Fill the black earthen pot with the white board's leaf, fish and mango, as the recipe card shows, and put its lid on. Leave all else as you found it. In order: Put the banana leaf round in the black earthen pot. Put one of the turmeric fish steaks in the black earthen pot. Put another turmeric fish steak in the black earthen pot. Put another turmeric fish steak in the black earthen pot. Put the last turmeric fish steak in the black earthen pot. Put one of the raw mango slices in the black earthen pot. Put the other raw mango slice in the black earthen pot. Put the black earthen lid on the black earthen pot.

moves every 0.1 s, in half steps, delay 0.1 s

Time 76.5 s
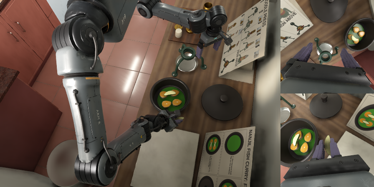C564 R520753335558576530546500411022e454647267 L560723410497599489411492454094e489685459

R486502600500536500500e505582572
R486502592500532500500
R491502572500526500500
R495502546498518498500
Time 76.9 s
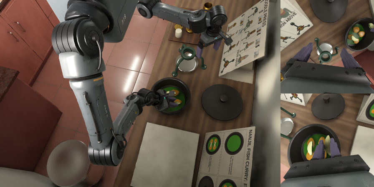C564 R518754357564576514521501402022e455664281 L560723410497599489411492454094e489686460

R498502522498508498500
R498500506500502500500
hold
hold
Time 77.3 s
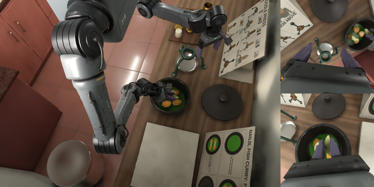C564 R517754364565576508512500401022e455670289 L560723410497599489411492454094e489686460

hold
R500524500
R498546500500498500500
R498560502
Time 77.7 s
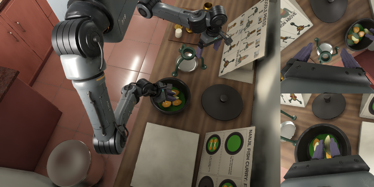C564 R517756363565576508512500401022e455671290 L560723409497599489411492454094e489686460

R500562500
R498550500
R498532500
R500516500
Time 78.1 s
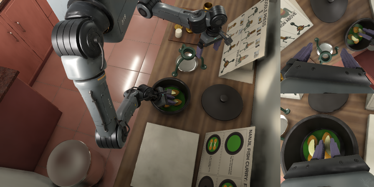C564 R516768364565575509513500401022e455674295 L560723410497599489411492454094e489686460

hold
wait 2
R500500498500500500526
hold
hold
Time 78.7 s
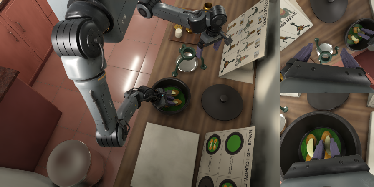C564 R516771364565576509513500401022e455675296 L560723410497599489411492454094e489686460

hold
hold
hold
hold
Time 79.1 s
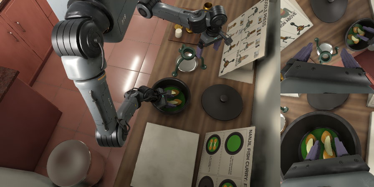C564 R516771363565576509513500401048e455675296 L560723410497599489411492454094e489686460

hold
R500490502
R500474502
R502452500
R508432498
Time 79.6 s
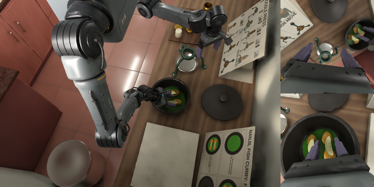C564 R516768364565576509513500401048e455674295 L560723410497599489411492454094e489686460

R512430498
R514444498
R512466500
R506486500
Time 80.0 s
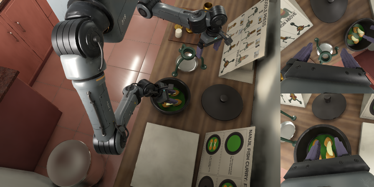C564 R519754363565576509513500401048e455670289 L560723409497599489411492454094e489686459

hold
hold
hold
R526498498500498498512
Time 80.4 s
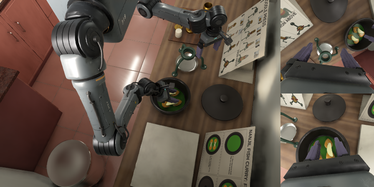C564 R519752363565576509513500401048e456670288 L560723410497599489411492454094e489686460

R554496497500494498500e532492495
R584492495500492496500
R600490494500490496500
R604490494500490496500
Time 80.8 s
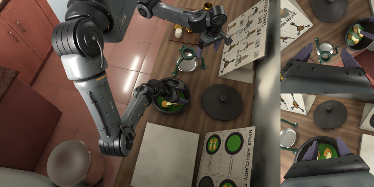C564 R533751363566574512518500402060e461668287 L560723409497599489411492454094e489686460

R608490492502490496500
R608490494502490496500
R608492494500488496500
R604502498500490498500
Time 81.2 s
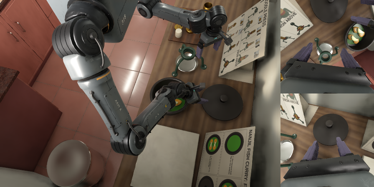C564 R557749361568572517525499403060e472666288 L560723409497599489411492454094e489686460

R596512498502492498500
R570520501
R542524503
R516516504
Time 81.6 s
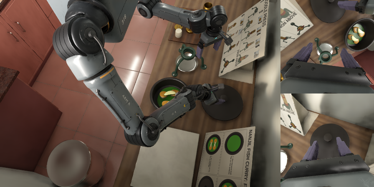C564 R576752361568570521530500405060e483666295 L560723409497599489411492454094e489686460

hold
R500500498
hold
hold
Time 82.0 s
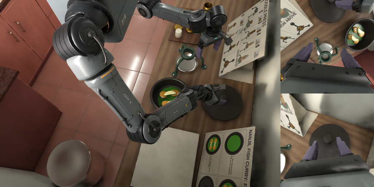C564 R577753362568571521530500405060e484666297 L560723410497599489411492454094e489686460

hold
R516516506
R532536511
R542552513
R542560511
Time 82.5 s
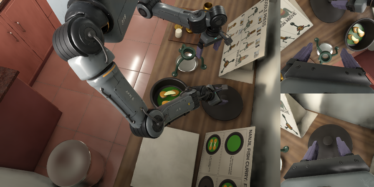C564 R582759363568570521530500405060e487668302 L560723410497599489411492454094e489686460

R528550508
R514532504
R504516500
R502506500
